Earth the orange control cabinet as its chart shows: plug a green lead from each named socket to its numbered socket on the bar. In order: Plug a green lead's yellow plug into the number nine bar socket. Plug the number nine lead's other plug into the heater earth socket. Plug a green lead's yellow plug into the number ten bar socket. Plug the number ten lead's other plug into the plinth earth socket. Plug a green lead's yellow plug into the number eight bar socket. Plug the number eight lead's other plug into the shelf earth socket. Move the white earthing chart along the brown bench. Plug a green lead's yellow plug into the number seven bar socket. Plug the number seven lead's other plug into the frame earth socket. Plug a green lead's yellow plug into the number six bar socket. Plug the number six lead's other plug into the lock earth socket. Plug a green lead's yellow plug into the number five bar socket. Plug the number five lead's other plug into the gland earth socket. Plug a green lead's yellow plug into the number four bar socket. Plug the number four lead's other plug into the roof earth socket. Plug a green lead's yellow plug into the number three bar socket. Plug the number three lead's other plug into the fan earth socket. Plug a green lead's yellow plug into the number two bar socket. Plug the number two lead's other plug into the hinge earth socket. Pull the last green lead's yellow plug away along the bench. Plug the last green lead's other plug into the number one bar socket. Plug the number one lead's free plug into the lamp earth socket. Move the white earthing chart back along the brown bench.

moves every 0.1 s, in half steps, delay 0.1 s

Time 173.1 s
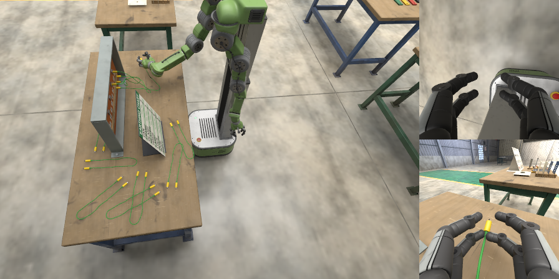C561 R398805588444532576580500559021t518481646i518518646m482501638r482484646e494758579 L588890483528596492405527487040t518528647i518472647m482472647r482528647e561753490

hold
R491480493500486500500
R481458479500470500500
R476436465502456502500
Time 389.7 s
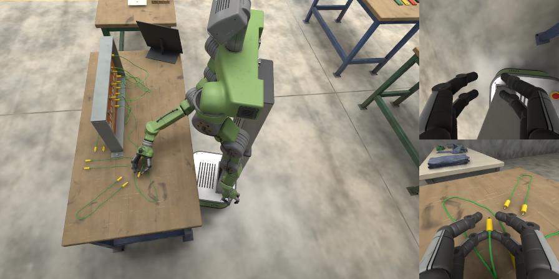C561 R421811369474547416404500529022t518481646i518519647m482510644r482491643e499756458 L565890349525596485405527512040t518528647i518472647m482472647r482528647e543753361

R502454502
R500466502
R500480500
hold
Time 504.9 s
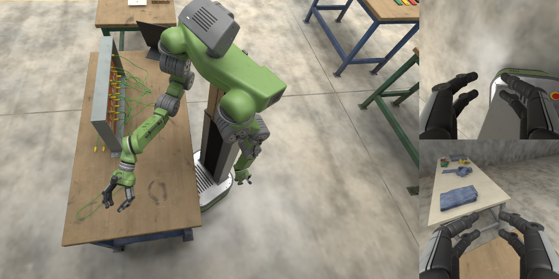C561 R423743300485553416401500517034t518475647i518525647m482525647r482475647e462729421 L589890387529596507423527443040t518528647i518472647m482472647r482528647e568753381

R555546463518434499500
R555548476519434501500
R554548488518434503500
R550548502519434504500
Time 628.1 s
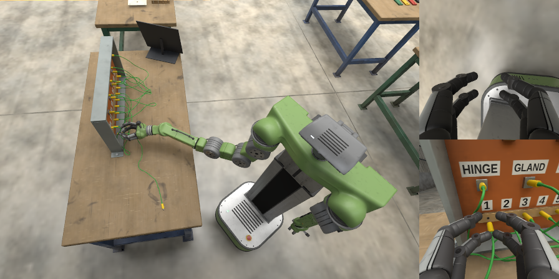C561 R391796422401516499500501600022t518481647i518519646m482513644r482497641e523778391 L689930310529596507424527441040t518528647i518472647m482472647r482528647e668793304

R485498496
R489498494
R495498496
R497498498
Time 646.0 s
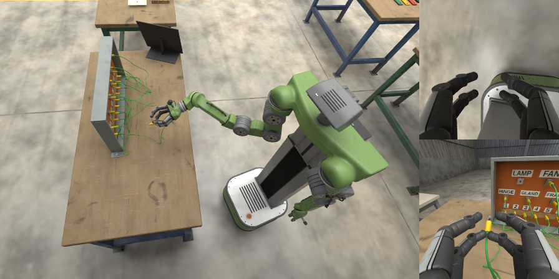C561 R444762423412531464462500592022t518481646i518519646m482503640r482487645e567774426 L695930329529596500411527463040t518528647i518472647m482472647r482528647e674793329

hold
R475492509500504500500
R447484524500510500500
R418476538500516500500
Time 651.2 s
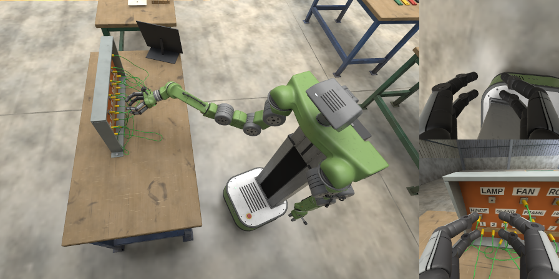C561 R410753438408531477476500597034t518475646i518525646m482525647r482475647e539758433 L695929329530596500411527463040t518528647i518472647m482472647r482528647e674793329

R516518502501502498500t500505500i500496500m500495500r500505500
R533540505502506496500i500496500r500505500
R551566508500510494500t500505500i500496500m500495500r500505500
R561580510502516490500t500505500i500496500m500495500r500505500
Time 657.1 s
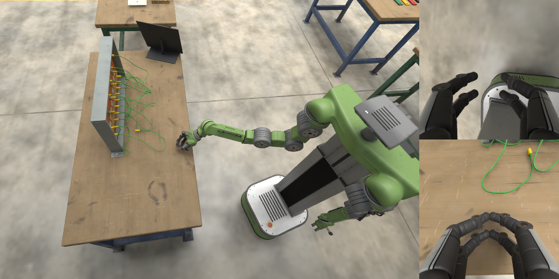C561 R476816413434574491487500599000t518493645i518509646m482507645r482493645e594775407 L735929312530596500411527463040t518528647i518472647m482472647r482528647e714793312

R503490499t500485501i500513501m500517501r500483501
R500476500t500483500i500516500m500518500r500479500
R500454500m500511500r500488500
R500436500t500495500m500505500r500495500
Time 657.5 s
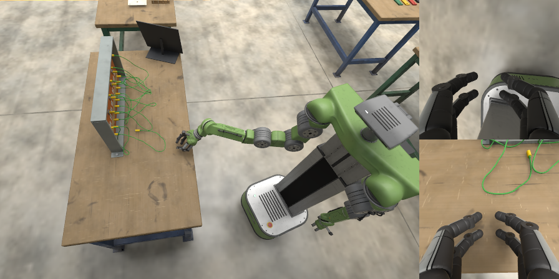C561 R476813413434574491487500599032t518475646i518523647m482525647r482474647e594773407 L735930312529596500411527463040t518528647i518472647m482472647r482528647e714793312

R500428500i500502500m500501500r500501500
R502434501t500501500m500499500
R503460499i500499500
Rr500501500
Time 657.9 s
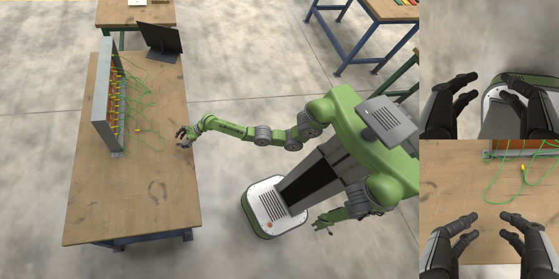C561 R476799413433574491487500599037t518473646i518527647m482527647r482473647e593768407 L735930312529596500411527463040t518528647i518472647m482472647r482528647e714793312

Rt500501500
Rm500499500r500501500
R501500498499500502500t500501500i500499499r500501500
R504502495499496508500m500499500r500501500
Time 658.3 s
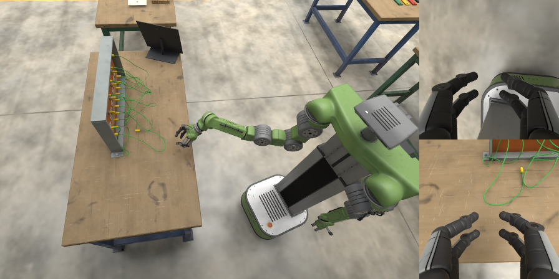C561 R476799413433574491487500599035t518474646i518526647m482526647r482474647e593768407 L735930312529596500411527463040t518528647i518472647m482472647r482528647e714793312

R509508489498488514500i500499500
R516516481495482524500
R523522475492476531500
R526524474490476535500
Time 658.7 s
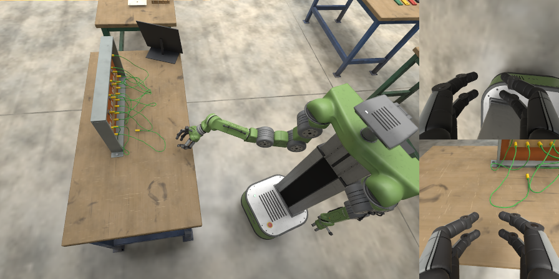C561 R479802409424562480475500597034t518475646i518525647m482525647r482475647e601776407 L735930312529596500411527463040t518528647i518472647m482472647r482528647e714793312

R524522478489478532500
R519518484492482525500
R513510490493488517500
hold
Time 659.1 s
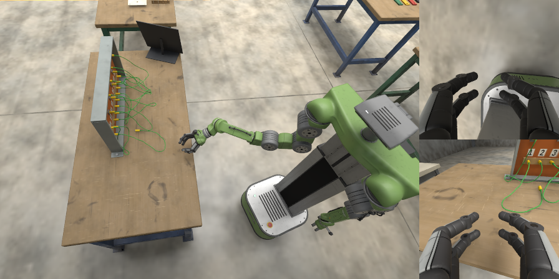C561 R483804405418546467463500593034t518475646i518525647m482525647r482475647e609784407 L735930312529596500411527463040t518528647i518472647m482472647r482528647e714793312

R503504499499498502500
hold
hold
B501500499
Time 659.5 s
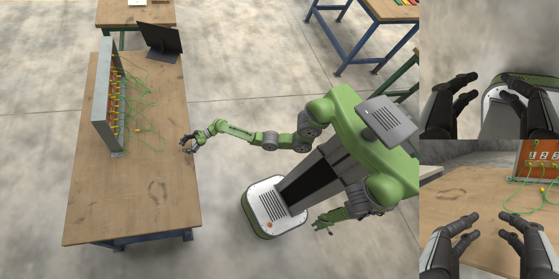C561 R483805405418545466462500593034t518475646i518525647m482525647r482475647e609784407 L735930312529596500411527463040t518528647i518472647m482472647r482528647e714793312

B507499496
B517498491
B529496484
R491506496 B540494478
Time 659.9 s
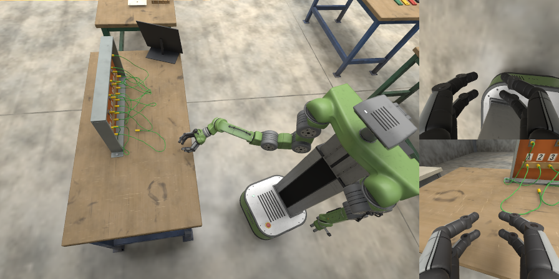C561 R479804408416545468465500593034t518475646i518525647m482525647r482475647e604784407 L728930309529596499410527466040t518528647i518472647m482472647r482528647e707793310

B549492473
B556492469
B560491467
B562490466
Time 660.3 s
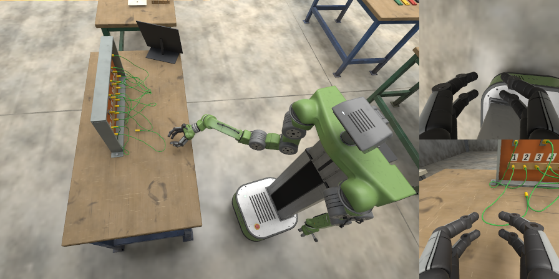C561 R460805420414546476473500596034t518475646i518525647m482525647r482475647e585784409 L700930300529596496407527474040t518528647i518472647m482472647r482528647e679793302

B562490466
B559491467
B554492469
B547493473
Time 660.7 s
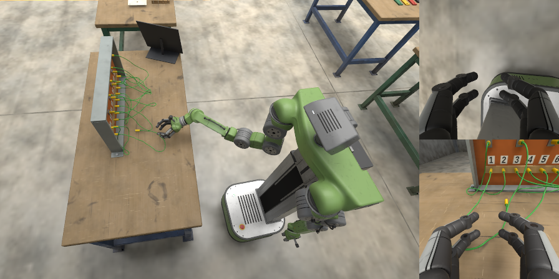C561 R441805436412546484482500598034t518475646i518525647m482525647r482475647e565784412 L669929292529595494405528483040t518528647i518472647m482472647r482528647e648793296

B538494479
B528496485
B516498491
hold
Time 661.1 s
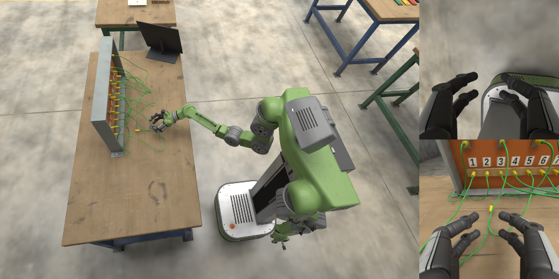C561 R432806444412546489487500599034t518475646i518525647m482525647r482475647e556784414 L652929290529595492405528488040t518528647i518472647m482472647r482528647e633793295

hold
hold
hold
hold
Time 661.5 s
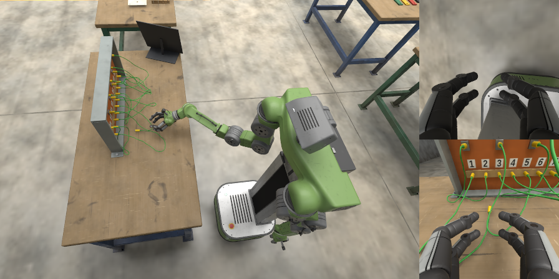C561 R434804444412545489487500599034t518475646i518525647m482525647r482475647e556784414 L653930290528596492405527487040t518528647i518472647m482472647r482528647e633793295

hold
hold
hold
hold
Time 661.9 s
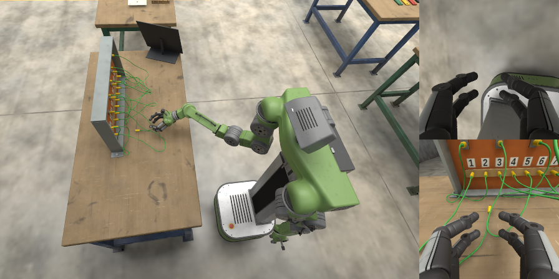C561 R433805444412546489487500599034t518475646i518525647m482525647r482475647e556784414 L653930290528596492405527487040t518528647i518472647m482472647r482528647e633793295

R508478485499496506500
R513456473499490510500
R513436477499482506500
R501432490500480502500
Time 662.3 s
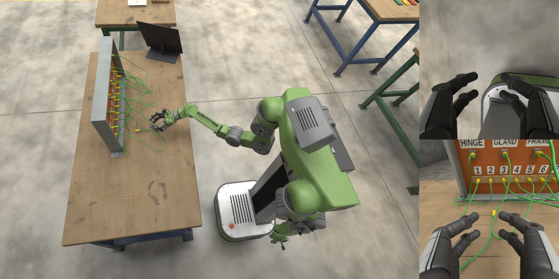C561 R435797440411542482481500598034t518475646i518525647m482525647r482475647e557783414 L653930290528596492405527487040t518528647i518472647m482472647r482528647e633793295

R459466503501490496500
R418514512501504492500
R402540508501512492500
R411546501501516496500
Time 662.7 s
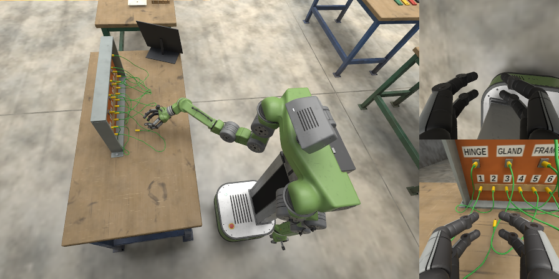C561 R419798441413546483481501598034t518475646i518525647m482525647r482475647e545778418 L653929290528596492405527487040t518528647i518472647m482472647r482528647e633793295

R434538496502514500500
R456526494502510502500
R478512495
R494504497500504500500
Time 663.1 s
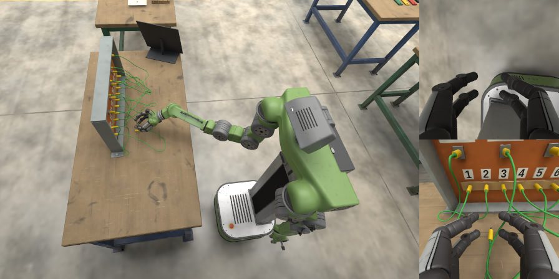C561 R411803441412545488486500599034t518475646i518525647m482525647r482475647e537777418 L653930290528596492405527488040t518528647i518472647m482472647r482528647e633793295

hold
hold
R500504484502508500500t500502500i500497500m500497500r500503500
R502508470502514500500t500504500i500494500m500495500r500505500
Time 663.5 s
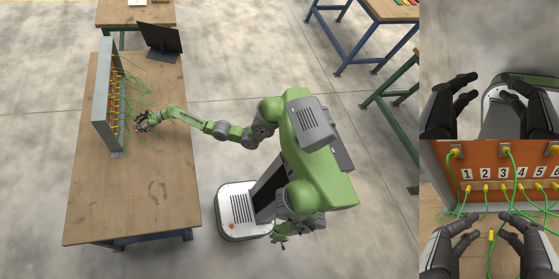C561 R411803440412546491489500599033t518475646i518524647m482525647r482475647e538778417 L653929290528596492405527487040t518528647i518472647m482472647r482528647e633793295

R502516468500512502500t500504500m500495500r500505500
R503524476t500504500m500496500r500504500
R501534490t500507498i500489496m500489497r500511497
R499534504t500501500i500499500m500499500r500501500
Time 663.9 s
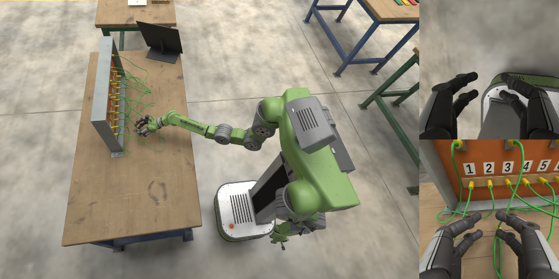C561 R411808435411545495495500600019t518481646i518517646m482518646r482482646e540780414 L653930290528596492405527488040t518528647i518472647m482472647r482528647e633793295

R499524520
R500512532t500498501
R500508530
R501508520i500501500
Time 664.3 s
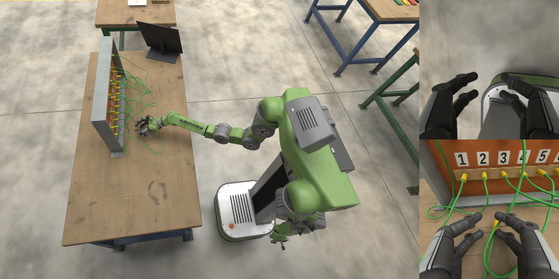C561 R411812440411545495494500600021t518481646i518518647m482519646r482481646e539781416 L653930290528596492405527487040t518528647i518472647m482472647r482528647e633793295

R501512510i500501500
R501514504
R502512500
R502508498
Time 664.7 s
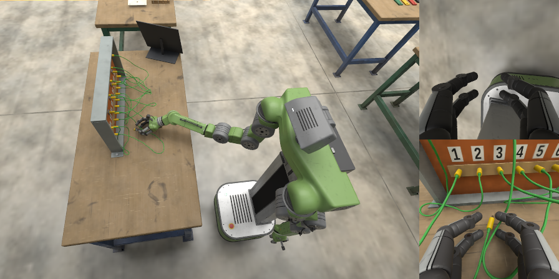C561 R411815442411545495494500600022t518481646i518519647m482519646r482481646e538781417 L653930290528596492405527487040t518528647i518472647m482472647r482528647e633793295

hold
R500500498
hold
hold
R496500499500522498500
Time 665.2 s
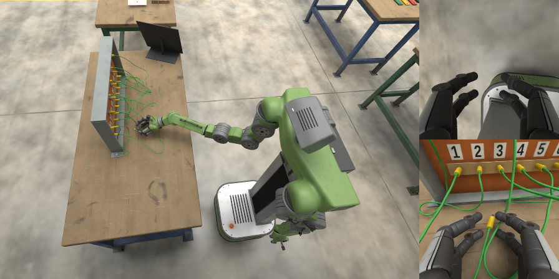C561 R411816442411545495495500600022t518481646i518519647m482519646r482481646e538782417 L653930290528596492405527487040t518528647i518472647m482472647r482528647e633793295

R492500497500542498500
R489498493500542500500
R489498495502524502500
R490500499
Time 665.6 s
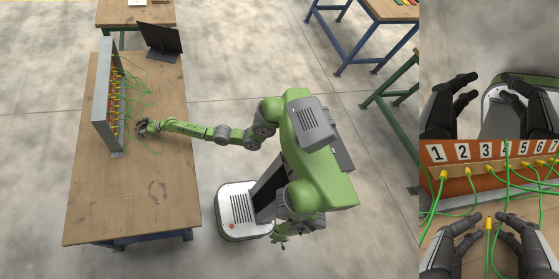C561 R409816442413545517519500598022t518481646i518519647m482519646r482481646e537779411 L653930289528596492405527488040t518528647i518472647m482472647r482528647e633793295

hold
hold
hold
hold
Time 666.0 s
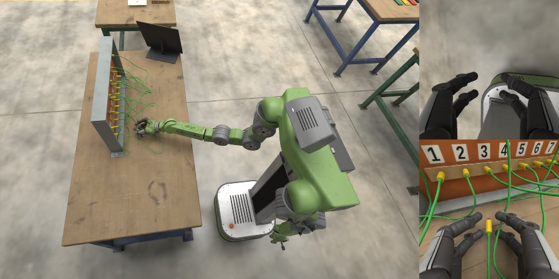C561 R408816442412545518519500598022t518481646i518519647m482519646r482481646e537779411 L653930290528596492405527487040t518528647i518472647m482472647r482528647e633793295

hold
Rm500495500
Rm500483493
Rr500514497 L500500500
Rm500484492r500516494
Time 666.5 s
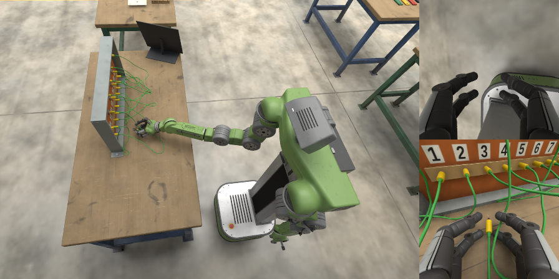C561 R408816442412545518519499598022t518481646i518519647m482506642r482483646e537779411 L653930290528596492405527487040t518528647i518472647m482472647r482528647e633793295

Rm500486492
Rm500485491
hold
Rm500488493r500511496
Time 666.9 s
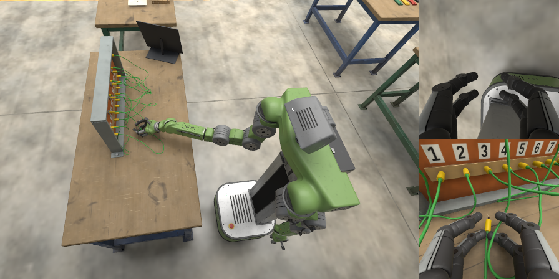C561 R408816442412545518519499598022t518481646i518519647m482503640r482486645e537779411 L653930290528596492405527487040t518528647i518472647m482472647r482528647e633793295

hold
hold
Rm500520508r500493502
Rm500524509r500492502
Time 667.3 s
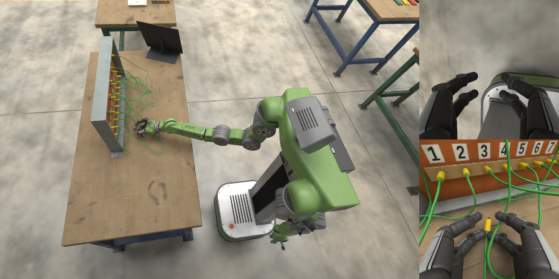C561 R408816442412545518519499598022t518481646i518519647m482510644r482485646e537779411 L653930290528596492405527487040t518528647i518472647m482472647r482528647e633793295

R501498494m500525508r500492502
R499498490m500507501
Rm500499499r500499500
Rm500495499r500502499
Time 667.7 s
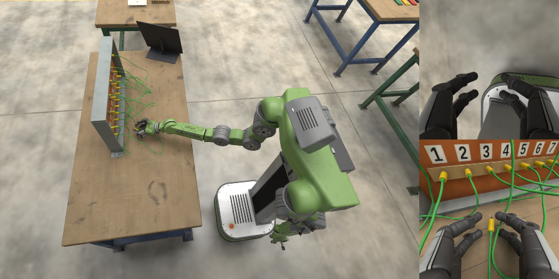C561 R408816440412545518519499598022t518481646i518519647m482524647r482479647e537779411 L653930290528596492405527488040t518528647i518472647m482472647r482528647e633793295

Rm500496499
hold
Rm500492500r500499500
Rm500483494
Rm500483493r500512498
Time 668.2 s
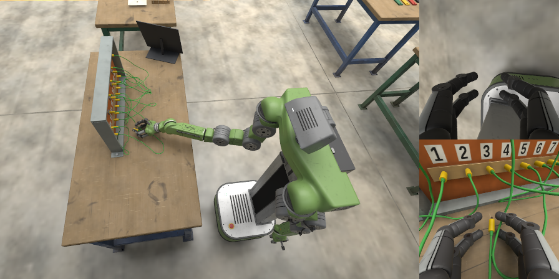C561 R408816440412545518519499598022t518481646i518519647m482517647r482480646e537779411 L653930290528596492405527487040t518528647i518472647m482472647r482528647e633793295

Rm500484493r500517494
Rm500486492r500517493
Rm500485491r500516492
Rr500516492
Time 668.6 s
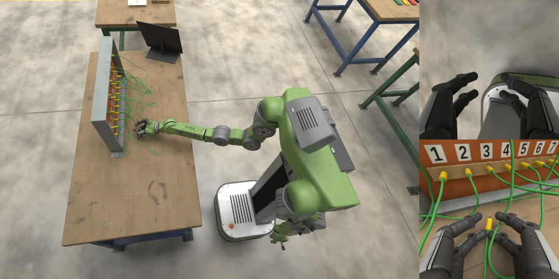C561 R408816440412545518519499598022t518481646i518519647m482504641r482488645e537779411 L653930290528596492405527487040t518528647i518472647m482472647r482528647e633793295

hold
hold
hold
R502490500
R502480500
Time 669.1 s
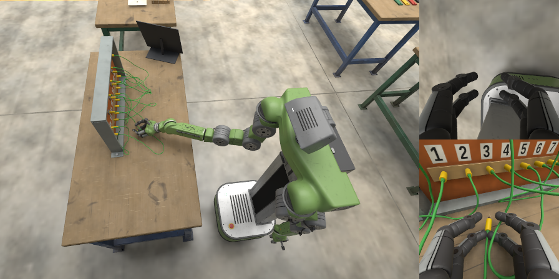C561 R408816440412545518519499598022t518481646i518519647m482503641r482488644e537779411 L653930290528596492405527487040t518528647i518472647m482472647r482528647e633793295

R502464500
R500454498
R500454498
R502464500
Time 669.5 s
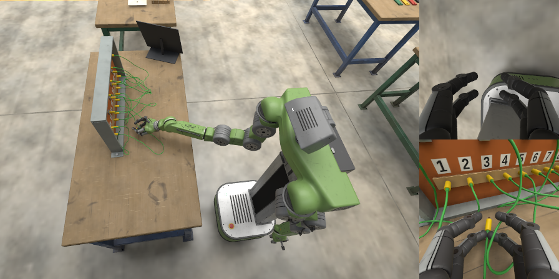C561 R408807440412545518519499598022t518481646i518519647m482503641r482488644e538776411 L653930290528596492405527487040t518528647i518472647m482472647r482528647e633793295

R502480500
hold
hold
R500498500
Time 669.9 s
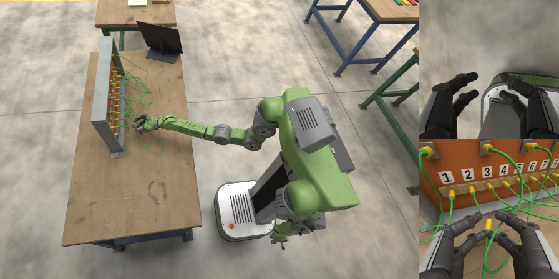C561 R408804440412545518519499598022t518481646i518519647m482503641r482488644e538776411 L653930290528596492405527487040t518528647i518472647m482472647r482528647e633793295

R502498500500498500500
R515500496500482502500
R527504493499464506500
R537506493499448508500
R543504491499438510500
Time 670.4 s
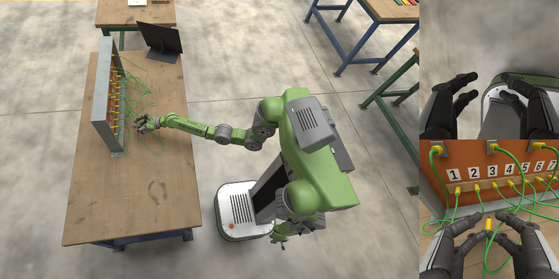C561 R411805439410543502503500600022t518481646i518519647m482503641r482488644e542779414 L653930290528596492405527488040t518528647i518472647m482472647r482528647e633793295

R544506489497434512500
R542508489494434513500
R539514491495438511500
R535518492495444509500
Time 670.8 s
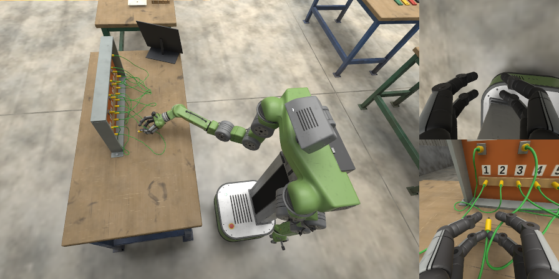C561 R421807436415536461458501591022t518481646i518519647m482503640r482488644e540780424 L653930290528596492405527487040t518528647i518472647m482472647r482528647e633793295

R527522493495456507500
R519524494498468504500
R513524496498480502500
R508520497500490502500
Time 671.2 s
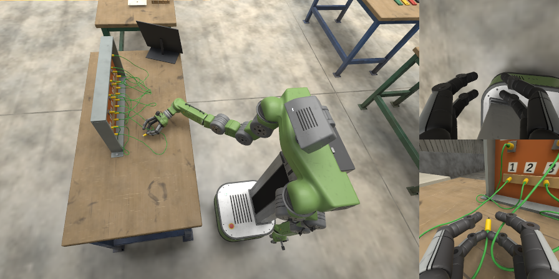C561 R426812434428531438435500576022t518481646i518519647m482503640r482488644e533777432 L653929290528596492405527487040t518528647i518472647m482472647r482528647e633793295

R506518499500496500500
R502512498
hold
hold
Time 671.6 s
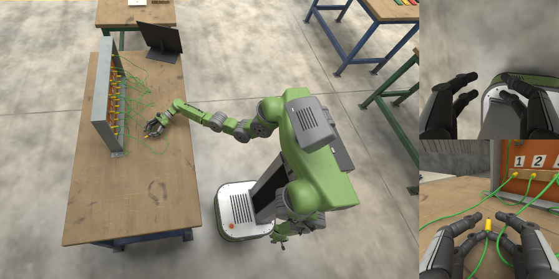C561 R426816434430530436432500574022t518481646i518519647m482503640r482488644e532777433 L653930290528596492405527487040t518528647i518472647m482472647r482528647e633793295

hold
Rt500496501i500504500m500524507r500487503
Rt500494500i500506500m500530507r500482503
Rt500495500m500533507r500480503
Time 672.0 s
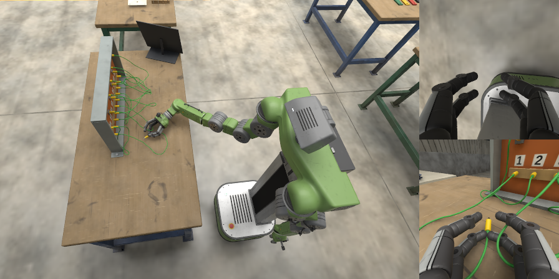C561 R426816434430531436432500574026t518479647i518521647m482512644r482485645e532777433 L653930290528596492405527487040t518528647i518472647m482472647r482528647e633793295

Rm500510502r500493501
Rm500497499r500501499
Rm500493499r500504499
R502496498m500495499
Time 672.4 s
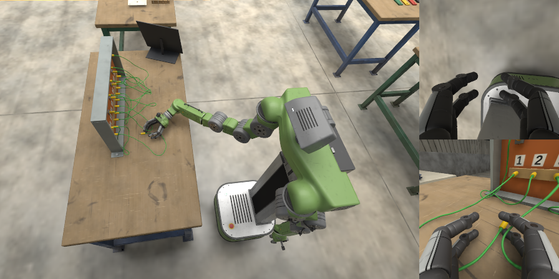C561 R426816434430531436432500574033t518475647i518525647m482529647r482473647e532777433 L653930290528596492405527487040t518528647i518472647m482472647r482528647e633793295

R502492500
R498482502
R491470509
R485468524
